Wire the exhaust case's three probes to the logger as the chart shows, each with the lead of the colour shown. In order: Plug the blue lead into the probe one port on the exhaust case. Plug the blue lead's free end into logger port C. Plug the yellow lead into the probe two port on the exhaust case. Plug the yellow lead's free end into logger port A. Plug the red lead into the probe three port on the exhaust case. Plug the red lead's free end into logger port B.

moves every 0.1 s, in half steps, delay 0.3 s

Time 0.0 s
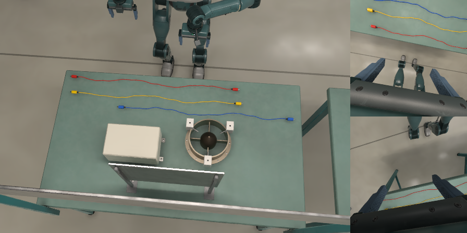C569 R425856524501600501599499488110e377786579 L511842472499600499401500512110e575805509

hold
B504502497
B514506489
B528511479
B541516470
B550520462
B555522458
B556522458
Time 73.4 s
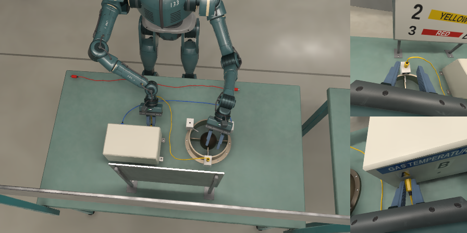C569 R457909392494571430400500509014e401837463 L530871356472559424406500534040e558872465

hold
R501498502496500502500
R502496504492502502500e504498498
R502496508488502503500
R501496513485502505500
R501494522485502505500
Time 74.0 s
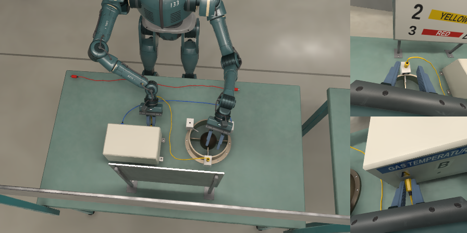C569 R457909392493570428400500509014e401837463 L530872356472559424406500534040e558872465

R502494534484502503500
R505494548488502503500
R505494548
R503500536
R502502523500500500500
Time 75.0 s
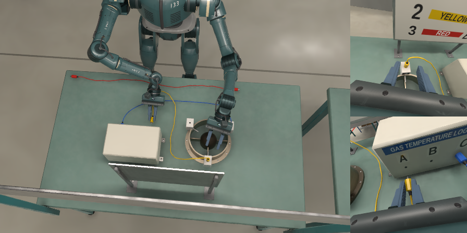C569 R458908403489558419401497511014e400839463 L530871356472559424406500534040e558872465

hold
R500500496502500499500
R499500489505500498500
R497500479510500498500
R497500475512498497500
R497500475511498495500
R497500479507498497500
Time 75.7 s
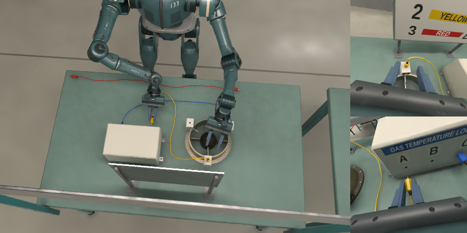C569 R458908402490560421401498511014e400839463 L530871356472559424406500534040e558872465

R499498487
R501500493
hold
hold
hold
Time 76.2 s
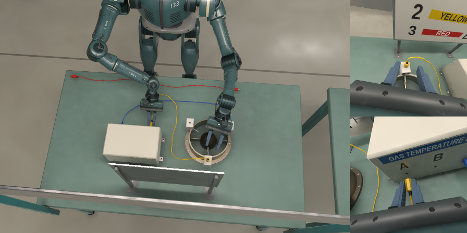C569 R457908396492566425400500510014e399838463 L530871356472559424406500534040e558872465

R498500496
R498500490
R499500487
R499500487
R499500487
R499500487
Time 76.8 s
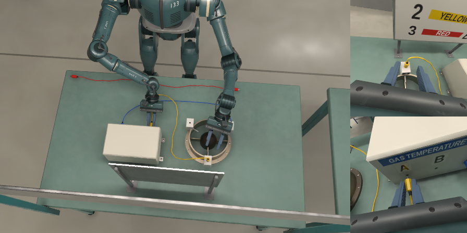C569 R457908395492566425400500510014e400838463 L530871356472559424406500534040e558872465

R498500486
R499498483
R498498481
R497498479
R497498479
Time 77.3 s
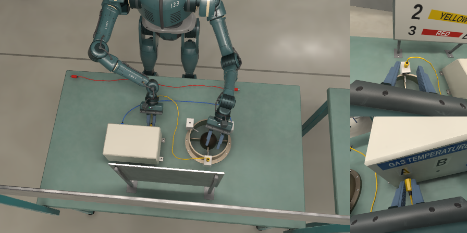C569 R457909393492566426400499510014e401838463 L530871357472559424406500534040e558872465

R498498477
R496498471
R497498469
R496498467496502500500
L500506496500502500500
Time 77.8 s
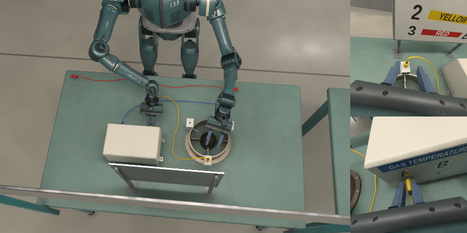C569 R457909392492567426400499510014e401838463 L530871357472559424406500534040e558872465

hold
L501506493500500500500
R497498469
R498498477
R499498487495500498500
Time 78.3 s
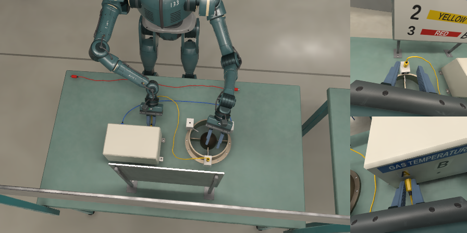C569 R457909392492568427400499510014e402838463 L530871357471558424406500535040e558872465

R499498494
R501498497
hold
hold
R502498499
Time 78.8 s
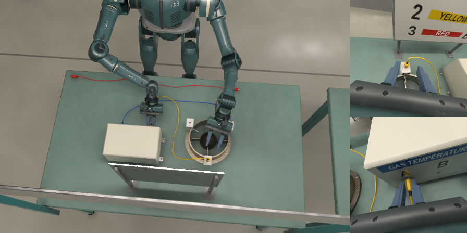C569 R457909392493567426400500510014e401838463 L530871356472559424406500535040e558872465

R502498504
R502498508
R502496514
R503496525
R505496535
R505496544
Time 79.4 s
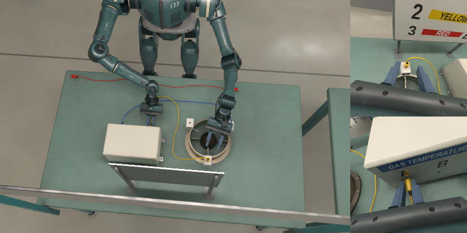C569 R457909392493566426400500510014e400839463 L530872356472559424406500535040e558872465

R504498542
R502502534e500494500
R502502523
R501500513
hold
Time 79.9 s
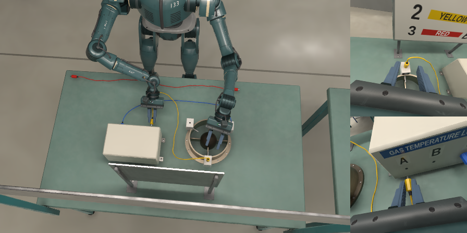C569 R458908401493566426400500510014e398838464 L530872356472559424406500535040e558872465

hold
hold
R499500494
R499500487
R500500480
R499500474
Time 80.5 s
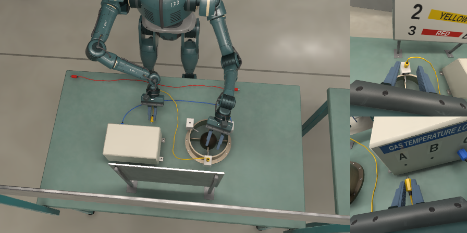C569 R458908404493567426400500510014e398837464 L530872356472559424406500535040e558872465

R497500475
R497500479
R499500487
R499500494
R501500497
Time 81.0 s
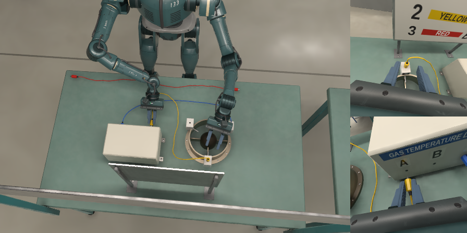C569 R458908398492567426401500510014e399837464 L530872356472559424406500535040e558872465

hold
hold
hold
R499502494
R497502488
R499502487
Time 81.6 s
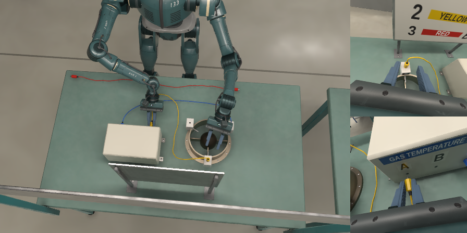C569 R457908396493567426400500510014e400838463 L530871356472559424406500535040e558872465

R499500489
R499500489
R499500487
R498498486
R499498483
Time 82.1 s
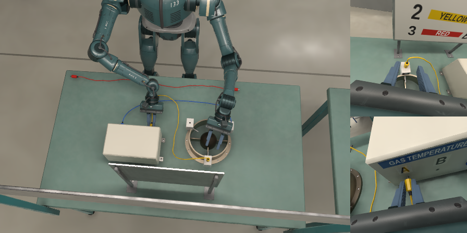C569 R457908394493567426400500510014e400838463 L530871356472559424406500535040e558872465

R498498481
R497498479
R497498479
R498498477
R496498471
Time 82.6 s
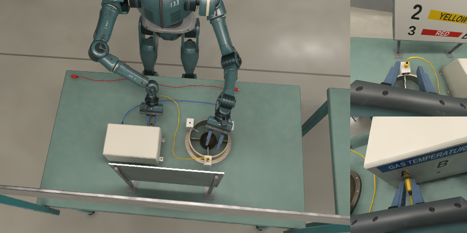C569 R457909392493567426400500510014e401838463 L530871357472559424406500535040e558872465

R497500469
R496500467
hold
hold
R498498477
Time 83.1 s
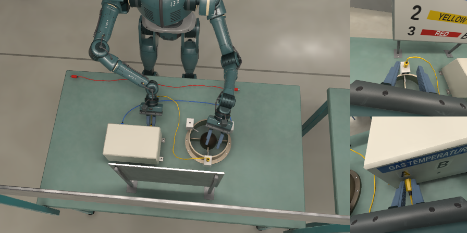C569 R457909392493568427400500510014e401838463 L530871357472558424406500535040e558872465

R498498486
R499498494
R502498499
R503498501
hold
hold
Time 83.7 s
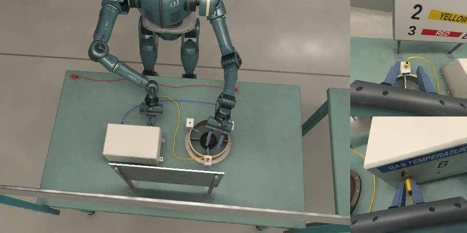C569 R457909392493567426400500510014e401838463 L530872356472559424406500535040e558872465

R501498502500500500526 L501500502500500500516
hold
R500498500
hold
hold
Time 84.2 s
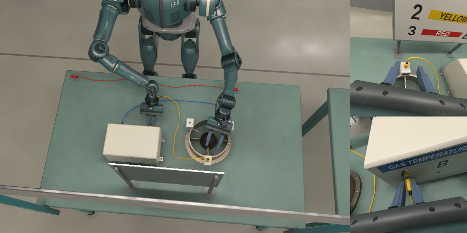C569 R457909392492567426401500510019e401838463 L530871356472559424406500535045e558872465

hold
R500498504 L502496499501500497500
R502494508 L505492498503502497500
R501488513 L509486496506506493500
R502482519 L515480495508510488500
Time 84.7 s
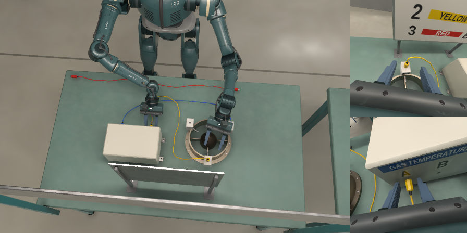C569 R457908392492567426401500510040e401838463 L530871356472559424406500535056e558871465

R503474525 L521470497510512482500
R503464530 L523466503514514478500
R503456530e486466502 L526468513515516475500
R502450523 L528472527517518475500
R502452519 L528482542517520475500
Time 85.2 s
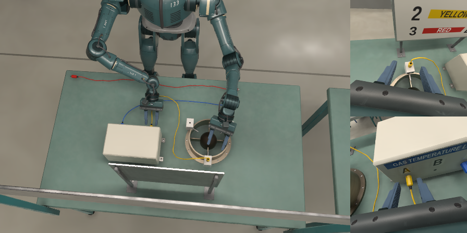C569 R458902398492567426401500510040e398834464 L534865356474568432410509544056e559861460

R501454513 L526488556517520475500
R502462505 L523496569518518472500
R501472502 L522500576518518472500
R500482500 L521504580519520474500
L522504582517518475500
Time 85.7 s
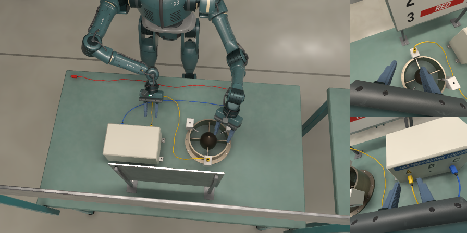C569 R458891402492567426401500510040e396827464 L541861366480582446422521559056e563855459

L523504584516518473500
R500500500 L520504583519520474500e542494525
L520510581519520474500e547484527
L518516578519518474500e551476529
L517526576519518474500e550474532
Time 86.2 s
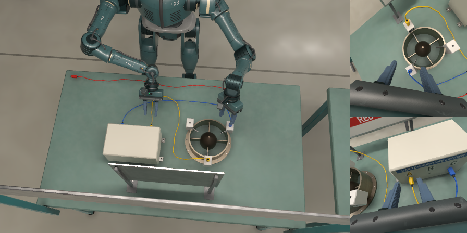C569 R458888402492567426401500510040e395825465 L547861388495592461440529574056e572856464

L515534572517518475500e545474532
L513542571517518475500e541474532
L510548570519520474500e536474530
L509550568519520474500e530476526
L509552568519518474500e527480525
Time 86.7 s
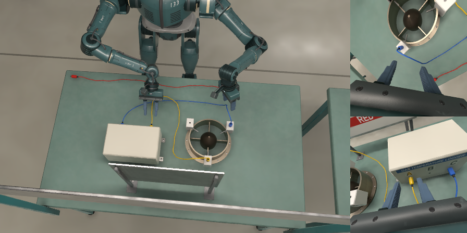C569 R458888402492567426401500510040e395825465 L552868408513596475461528588056e585850473

L510550566517518475500e521486521
L508550567517518475500e513486514
L508550567518518472500e509494509
L510550566518518472500e505500506
L509550564517518475500e505502506
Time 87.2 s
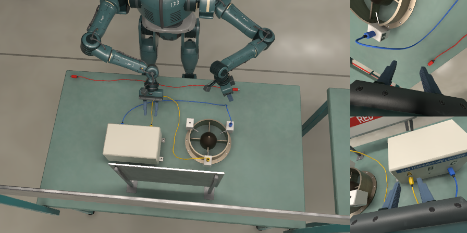C569 R458888402492567426401500510040e395825465 L555883428535593487485520597056e594844480

L509546562518518476500e501502502
L508540556516516477500e498498496
L506534546511514482500e498496495
L504526533509510487500e497492493
L502518523507506490500e493492490
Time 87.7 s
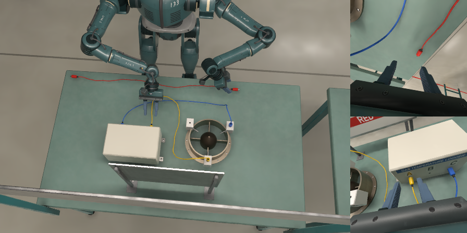C569 R458888402492567426401500510040e395825465 L557894443553584492503507600056e595844482

L502510514504504494500
hold
hold
hold
L506510499500500500484
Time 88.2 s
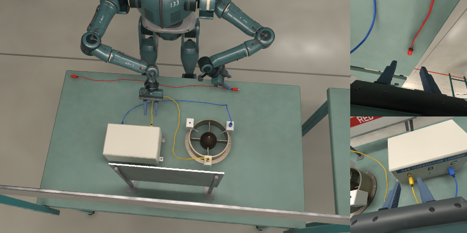C569 R458888402492567426401500510040e395825465 L558900450561579493511500599056e594842480

L513520499
L522532496
L529544496
L533550496
L531548497500498500500
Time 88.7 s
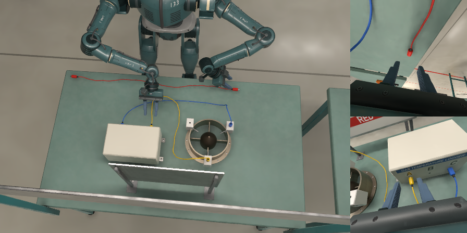C569 R458888402492567426401500510040e395825465 L561904450561579493511500599040e595843482

L523542498
L514534498
L508526498
L504520500
L503514501
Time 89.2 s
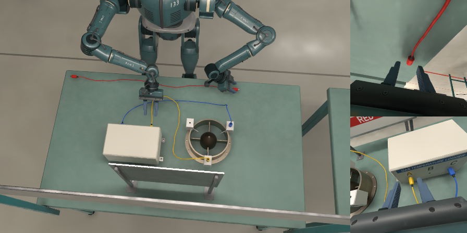C569 R458888402492567426401500510040e395825465 L567915449561579494510500599040e597846485

L502508499
hold
hold
hold
L500500500500500500460
